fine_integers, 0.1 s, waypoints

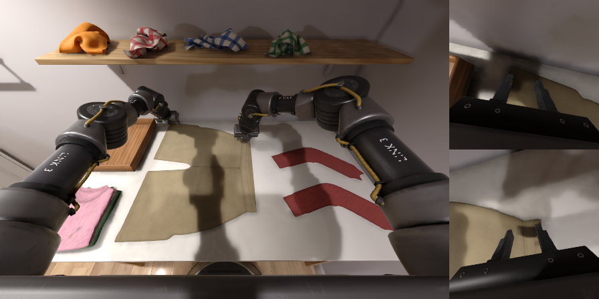R 697 -100 814, 43 0 -90, 1 -100 0, 46. L 828 298 815, 54 0 -84, 0 -100 0, 45. Base. Head 0 48. Camera 129 0 1359, 67 0 -74, 0 -100 0
69735,-10004,81397,-30632,-121,-6861,4607,82756,29789,81507,30104,1,8906,4529,0,0,0,-10,8394

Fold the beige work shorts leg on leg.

69876,-9973,81109,-30659,-203,-6784,4607,82884,29715,81185,30082,-16,8919,4606,1,0,-5,12,8384
